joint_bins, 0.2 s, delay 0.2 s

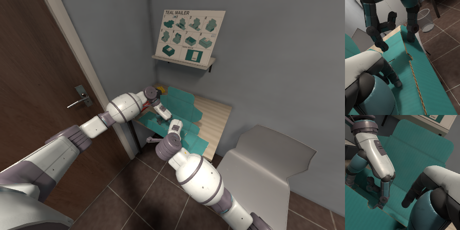R joints 50 10 -60 115 -26 -86 65, 632 143 859, 43 8 -90, 90 -9 42, 29, tips 20 24 153, 22 93 155, 9 54 92. L joints 67 42 -43 83 91 -83 -77, 711 239 803, 6 -1 -100, 18 98 0, 48, tips 23 -11 153, 22 -105 155, 9 -54 93. Torso joints 462. Base. Head 18 44. Camera 198 24 1426, 69 22 -69, 30 -95 0

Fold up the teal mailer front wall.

124 127 127 135 125 124 127 76 128 128 128 128 128 128 128 128 128 128 128 128 128 128 128 128 121 128 128 128 128 128 128 128 128 128 128 128 128 128 128 128
